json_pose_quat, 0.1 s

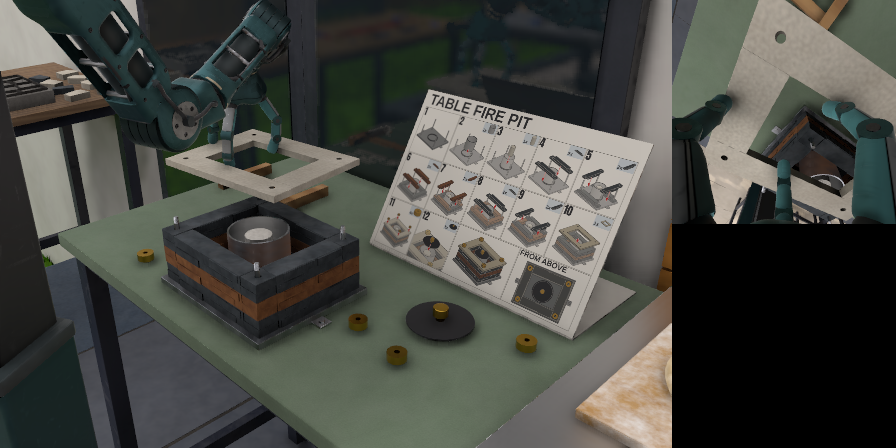R 534 -16 175, 2 7 -100, -37 -92 -7, 111, tips 0 -74 153, 51 29 154, -51 29 154. Base. Camera -551 -571 603, 85 29 -44, 32 -95 -2
{"arm": {"position": [0.534, -0.016, 0.175], "rotation": [0.034, -0.981, 0.191, -0.004], "gripper": 0.111, "thumb": [0.000, -0.074, 0.153], "index": [0.051, 0.029, 0.154], "middle": [-0.051, 0.029, 0.154]}, "base": [0.000, 0.000, 0.000]}

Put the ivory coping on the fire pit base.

{"arm": {"position": [0.534, -0.016, 0.179], "rotation": [0.026, -0.981, 0.191, -0.003], "gripper": 0.148, "thumb": [0.000, -0.071, 0.153], "index": [0.097, 0.055, 0.133], "middle": [-0.097, 0.056, 0.133]}, "base": [-0.008, 0.000, -0.007]}
